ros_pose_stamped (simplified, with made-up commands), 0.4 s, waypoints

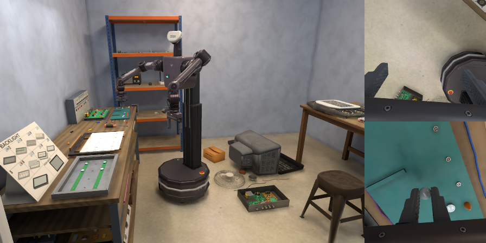R 303 -657 825, 0 0 -100, -64 77 0, 17. L 437 453 899, 0 0 -100, 0 -100 0, 110. Base. Camera 1332 1660 1418, -59 -75 -30, -78 63 -1
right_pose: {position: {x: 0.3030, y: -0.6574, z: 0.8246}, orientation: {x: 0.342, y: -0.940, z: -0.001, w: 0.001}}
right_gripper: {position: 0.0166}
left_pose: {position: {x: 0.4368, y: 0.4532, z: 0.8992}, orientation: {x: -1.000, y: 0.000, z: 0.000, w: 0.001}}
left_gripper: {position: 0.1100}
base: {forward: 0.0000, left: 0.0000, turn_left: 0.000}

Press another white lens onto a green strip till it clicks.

right_pose: {position: {x: 0.3046, y: -0.6563, z: 0.8247}, orientation: {x: 0.342, y: -0.940, z: -0.001, w: 0.002}}
right_gripper: {position: 0.0085}
left_pose: {position: {x: 0.4388, y: 0.4547, z: 0.8972}, orientation: {x: -1.000, y: 0.000, z: 0.001, w: -0.001}}
base: {forward: 0.0428, left: 0.0228, turn_left: 0.099}
